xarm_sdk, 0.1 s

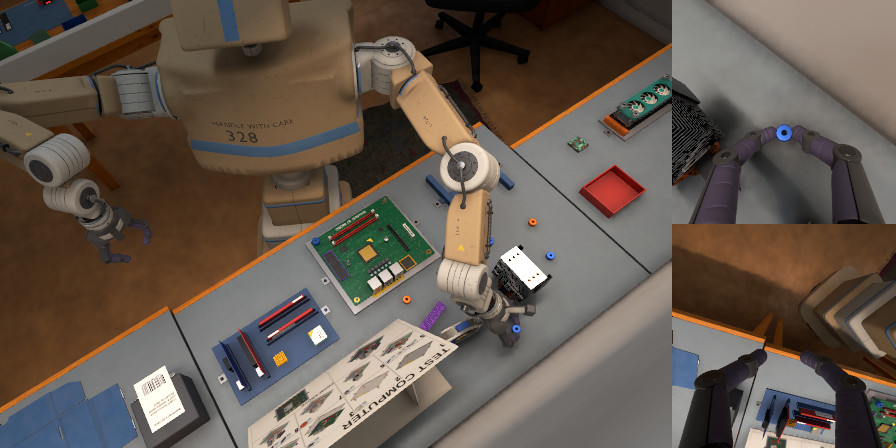R 309 -330 992, 0 0 -100, -71 70 0, 38, tips 0 -28 146, 0 27 147. L 517 513 817, 15 55 -82, 96 -27 0, 15, tips 0 16 145, 0 -15 146. Base. Camera 762 171 1866, -47 -4 -88, 6 99 -8
right.set_servo_cartesian([308.9, -329.5, 992.2, 179.8, -0.1, -134.7])
right.set_gripper_position(255)
right.move_thumb(0.0, -27.8, 145.6)
right.move_index(0.0, 26.7, 146.7)
left.set_servo_cartesian([517.0, 513.4, 816.8, 179.9, -34.7, 74.5])
left.set_gripper_position(99)
left.move_thumb(0.0, 16.3, 145.2)
left.move_index(0.0, -15.0, 146.1)
base.move(0.0, 0.0, 0.0)

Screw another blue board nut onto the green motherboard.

right.set_servo_cartesian([308.7, -329.7, 992.3, 179.8, 0.0, -134.7])
right.set_gripper_position(259)
right.move_thumb(0.0, -28.0, 145.6)
right.move_index(0.0, 27.1, 146.4)
left.set_servo_cartesian([516.3, 513.0, 830.4, 179.9, -34.7, 74.5])
left.set_gripper_position(0)
left.move_thumb(0.0, 10.0, 143.3)
left.move_index(0.0, -4.8, 142.1)
base.move(0.0, 0.1, 0.0)
